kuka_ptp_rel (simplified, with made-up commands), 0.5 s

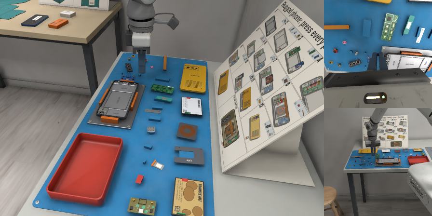R joints -31 49 92 0 38 38, 567 298 58, 0 0 -100, -13 -99 0, 6. Torso joints 545. Camera 502 -311 407, 17 75 -64, 98 -18 5

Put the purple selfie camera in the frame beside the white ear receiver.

PTP_REL {A1 0.32, A2 -2.08, A3 8.41, A4 -0.02, A5 -6.25, A6 7.96}
GRIP(5.9)
